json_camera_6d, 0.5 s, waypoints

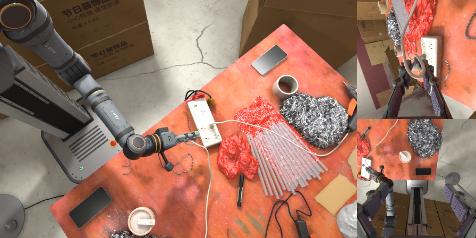R -178 268 389, 1 27 96, -77 61 -16, 106. L 52 64 910, 83 -11 55, -49 33 81, 21. Camera 1012, -1 -27 -96
{"right": {"position": [-0.178, 0.268, 0.389], "rotation": [0.635, 0.743, -0.213, -0.773, 0.613, -0.165], "gripper": 0.106}, "left": {"position": [0.052, 0.064, 0.910], "rotation": [0.270, 0.939, -0.215, -0.489, 0.326, 0.809], "gripper": 0.021}}

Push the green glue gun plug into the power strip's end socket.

{"right": {"position": [-0.178, 0.268, 0.388], "rotation": [0.635, 0.743, -0.213, -0.773, 0.613, -0.164], "gripper": 0.106}, "left": {"position": [0.087, 0.059, 0.911], "rotation": [0.571, 0.400, -0.717, -0.129, 0.906, 0.403], "gripper": 0.012}}
